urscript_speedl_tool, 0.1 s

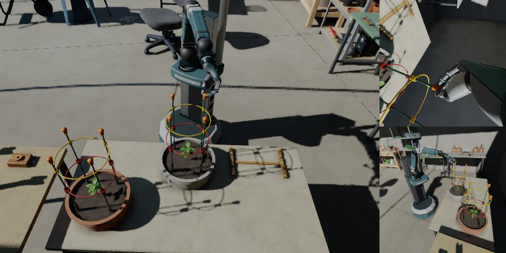R 90 783 987, -45 57 -69, 85 4 -52, 10, tips 14 33 125, 24 56 125, 6 61 125. Base. Camera 1911, 1 71 70, 100 -2 0

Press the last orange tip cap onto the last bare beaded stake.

speedl(in_tool([0.020, 0.002, 0.016, 0.00, 0.00, 0.00]), a=5)
rq_move(255)
set_thumb([0.000, 0.000, 0.000])
set_index([0.000, 0.000, 0.000])
set_middle([0.000, 0.000, 0.000])
set_base([0.000, 0.000, 0.00])
